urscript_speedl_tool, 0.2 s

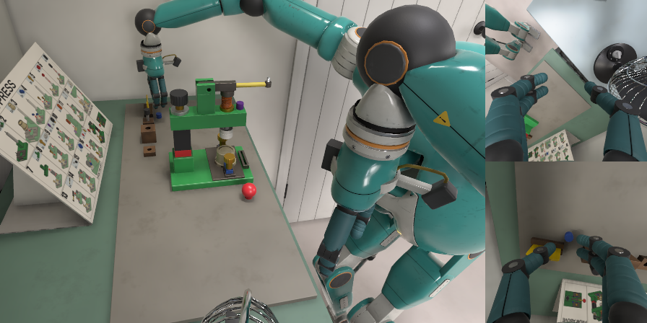R -242 526 992, 0 100 0, 45 0 -89, 31, tips 0 -25 146, 12 24 147, -12 24 147. L 134 330 277, 0 100 0, -53 0 -85, 56, tips 0 37 145, 12 -36 146, -12 -36 147. Base. Camera 599, 3 61 80, 100 -5 0

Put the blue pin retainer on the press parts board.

speedl(in_tool([-0.001, 0.011, 0.095, -0.02, 0.04, 0.04]), a=5) # right
rq_move(191) # right
set_thumb([0.000, 0.000, 0.000]) # right
set_index([0.000, 0.000, 0.000]) # right
set_middle([0.000, 0.000, 0.000]) # right
speedl(in_tool([0.000, 0.000, 0.000, 0.00, 0.00, 0.00]), a=5) # left
rq_move(141) # left
set_thumb([0.000, 0.000, 0.000]) # left
set_index([0.000, 0.000, 0.000]) # left
set_middle([0.000, 0.000, 0.000]) # left
set_base([0.000, 0.000, 0.00])
